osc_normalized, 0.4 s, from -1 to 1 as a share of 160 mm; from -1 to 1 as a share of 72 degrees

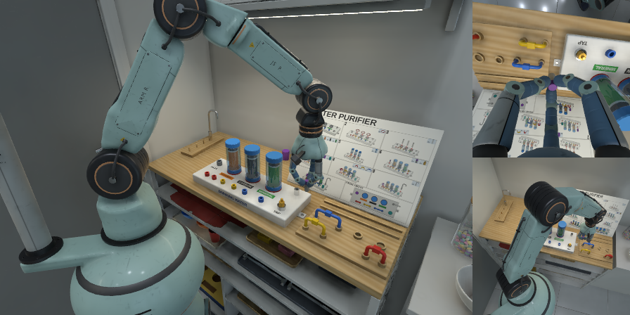R 6 -489 156, -1 -2 -100, 95 30 -1, 9, tips 0 -10 146, 11 7 146, -12 7 146. Base. Camera -599 -226 591, 87 -9 -48, -13 -99 -5

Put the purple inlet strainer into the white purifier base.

[0.453, 0.516, 0.089, -0.002, 0.001, -0.036, 1.00, 0.000, 0.000, 0.000, 0.000, 0.000, 0.000, 0.000, 0.000, 0.000, 0.000, 0.000, 0.000]
